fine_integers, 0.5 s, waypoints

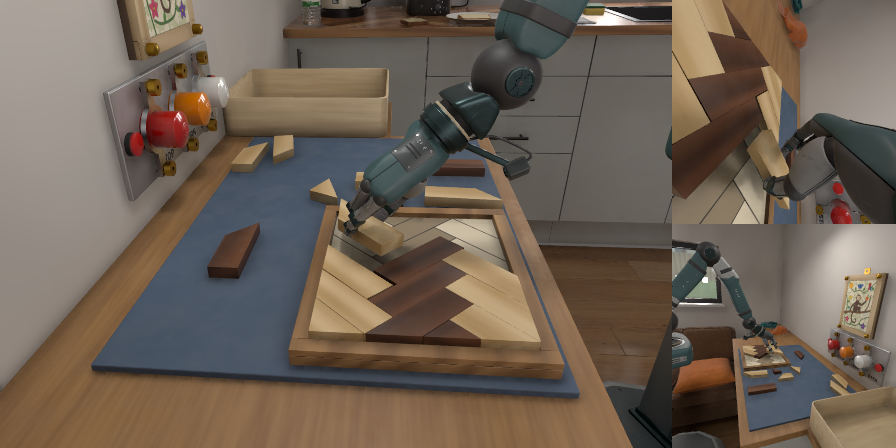R 581 -102 68, 26 -48 -84, 90 43 3, 22, tips 16 20 124, 15 71 126, 7 45 64. Base. Camera 773 446 382, -24 -85 -48, -96 28 -2
58120,-10159,6823,14007,22051,-3841,2231,1572,2032,12439,1532,7053,12562,677,4474,6439,0,0,0

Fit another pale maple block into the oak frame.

59605,-9206,6947,14771,22333,-3485,723,1606,2743,12335,1605,6359,12443,677,4476,6429,1,0,1
